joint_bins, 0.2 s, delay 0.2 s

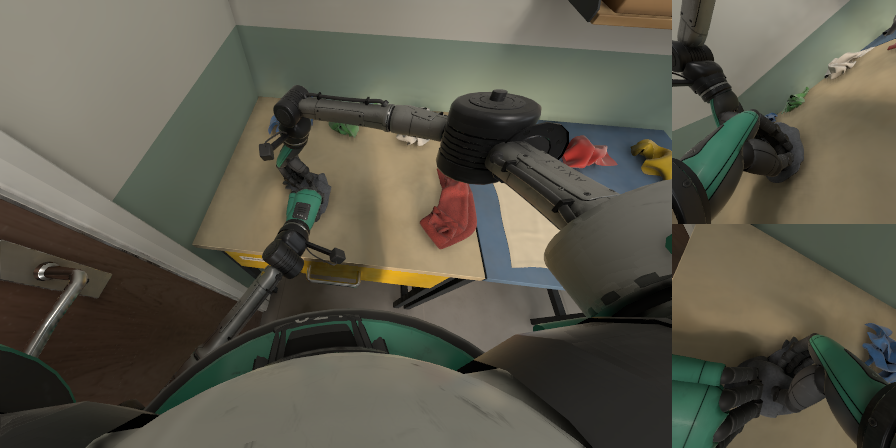R joints 77 8 -92 62 76 -71 0, 502 22 821, -27 -41 -87, 49 72 -49, 30, tips 14 23 124, 21 68 125, 4 68 125, -12 69 122, -27 70 109. L joints -5 16 -39 110 -40 -30 50, 438 -10 807, 54 -19 -82, -78 26 -57, 2, tips 15 -38 124, 21 -55 126, 4 -55 125, -13 -55 121, -28 -58 109. Torso joints 285. Base. Head -8 57. Camera 103 -9 1321, 46 -7 -88, -13 -99 1

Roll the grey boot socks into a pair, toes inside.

125 140 131 144 121 144 133 95 129 127 129 128 129 128 128 129 128 128 129 128 128 129 128 128 128 128 128 128 128 128 8 128 128 128 128 128 128 128 128 128 128 128 128 128 128 128 128 128 128 128 128 128
